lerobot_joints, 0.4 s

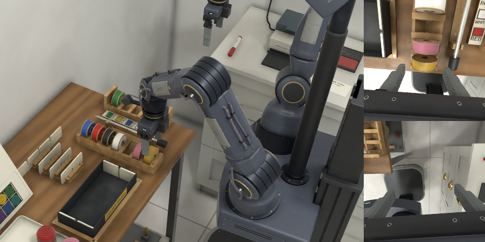R joints -10 -1 -5 100 -20 84 8, 361 -273 285, 0 0 -100, 0 -100 0, 110. L joints -18 28 2 112 -26 50 34, 399 108 100, 0 0 -100, -7 -100 0, 70. Torso joints 475. Base. Camera -90 1312 1407, 23 -70 -68, -92 -38 7
{"right_j1.pos": -10.4, "right_j2.pos": -1.1, "right_j3.pos": -4.7, "right_j4.pos": 100.1, "right_j5.pos": -20.2, "right_j6.pos": 83.6, "right_j7.pos": 8.5, "right_grip.pos": 100, "left_j1.pos": -18.3, "left_j2.pos": 27.9, "left_j3.pos": 1.7, "left_j4.pos": 112.2, "left_j5.pos": -26.0, "left_j6.pos": 49.8, "left_j7.pos": 34.3, "left_grip.pos": 64, "t1.pos": 475.4, "forward.pos": 0.0, "left.pos": 0.0, "turn_left.pos": 0.0}

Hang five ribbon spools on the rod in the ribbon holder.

{"right_j1.pos": -10.4, "right_j2.pos": -1.2, "right_j3.pos": -4.7, "right_j4.pos": 100.1, "right_j5.pos": -20.2, "right_j6.pos": 83.6, "right_j7.pos": 8.5, "right_grip.pos": 100, "left_j1.pos": -18.0, "left_j2.pos": 30.7, "left_j3.pos": 0.7, "left_j4.pos": 113.2, "left_j5.pos": -27.4, "left_j6.pos": 46.0, "left_j7.pos": 35.3, "left_grip.pos": 64, "t1.pos": 475.4, "forward.pos": 0.0, "left.pos": 0.0, "turn_left.pos": 0.0}
